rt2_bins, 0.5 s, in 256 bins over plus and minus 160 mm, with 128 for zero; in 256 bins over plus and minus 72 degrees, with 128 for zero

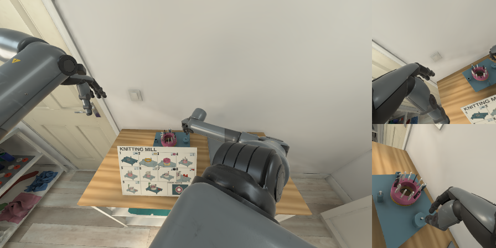R 406 -583 976, -3 1 -100, 88 -47 -3, 1, tips 24 35 124, 25 59 125, 6 44 75, -13 41 67. L 603 -233 1331, 0 1 -100, -65 76 0, 96, tips 17 13 122, 29 -106 123, 6 -107 125, -18 -107 121. Base. Head -58 42. Camera 93 -72 1588, 39 -63 -67, -85 -53 0

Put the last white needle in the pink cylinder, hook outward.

0 26 115 116 128 127 61 255 128 128 128 128 128 128 128 128 128 128 128 128 128 128 128 128 128 128 0 128 128 128 128 128 128 128 128 128 128 128 128 128 128 128 128 128
